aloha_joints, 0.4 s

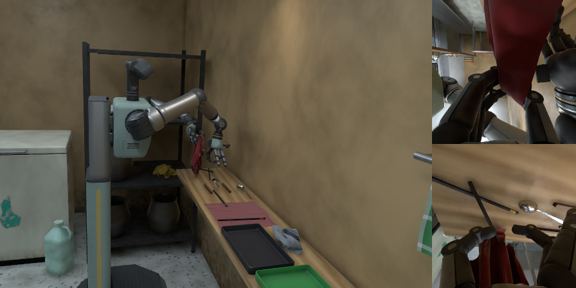R joints 116 -21 -134 64 -58 55 -113, 518 87 88, -20 -11 -97, 31 -95 4, 25, tips 0 -22 129, 23 102 130, 0 20 131, -23 101 131. L joints 100 76 -108 127 -16 35 -20, 429 94 230, 1 -95 -30, 100 0 4, 0, tips 0 4 144, 23 3 145, 0 -11 150, -23 1 145. Torso joints 709. Base. Camera -91 -1903 691, 29 93 -23, 96 -29 6
[1.744, 1.335, -1.888, 2.225, -0.284, 0.615, -0.344, 0.00, 0.000, 0.004, 0.144, 0.023, 0.003, 0.145, 0.000, -0.011, 0.150, -0.023, 0.001, 0.145, 2.025, -0.369, -2.347, 1.114, -1.008, 0.967, -1.975, 0.20, 0.000, -0.022, 0.129, 0.023, 0.102, 0.130, 0.000, 0.020, 0.131, -0.023, 0.101, 0.131, 0.709, 0.000, 0.000, 0.000]

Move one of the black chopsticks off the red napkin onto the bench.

[1.787, 1.361, -1.869, 2.292, -0.359, 0.500, -0.350, 0.00, 0.000, -0.004, 0.140, 0.023, 0.003, 0.144, 0.000, 0.003, 0.144, -0.023, 0.001, 0.145, 2.022, -0.369, -2.346, 1.116, -0.986, 0.965, -2.000, 0.20, 0.000, -0.022, 0.129, 0.023, 0.103, 0.129, 0.000, 0.021, 0.131, -0.023, 0.103, 0.129, 0.709, 0.000, 0.000, 0.000]
